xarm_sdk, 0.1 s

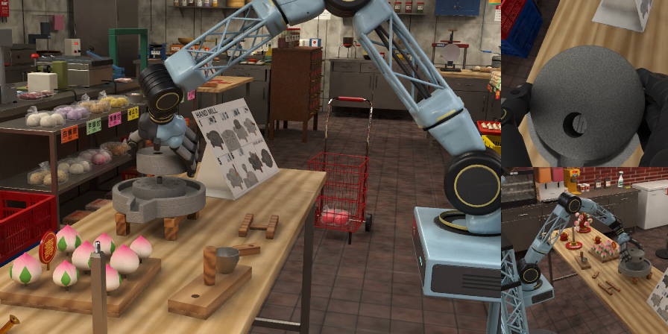R 816 -138 191, 20 -67 -72, -98 -15 -14, 135, tips 0 -79 176, 30 72 178, 0 80 178, -30 78 178. Camera 313 1403 539, 17 -96 -22, -98 -18 3
arm.set_servo_cartesian([816.1, -138.2, 190.8, -169.2, -43.2, -88.9])
arm.set_gripper_position(755)
arm.move_thumb(0.0, -78.7, 176.5)
arm.move_index(30.3, 71.8, 178.0)
arm.move_middle(0.0, 79.9, 178.3)
arm.move_ring(-30.3, 78.5, 177.9)

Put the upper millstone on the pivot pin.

arm.set_servo_cartesian([826.0, -135.4, 189.6, -168.8, -42.8, -87.0])
arm.set_gripper_position(671)
arm.move_thumb(0.0, -51.6, 179.6)
arm.move_index(30.3, 55.6, 179.4)
arm.move_middle(0.0, 64.5, 181.3)
arm.move_ring(-30.3, 60.9, 180.8)
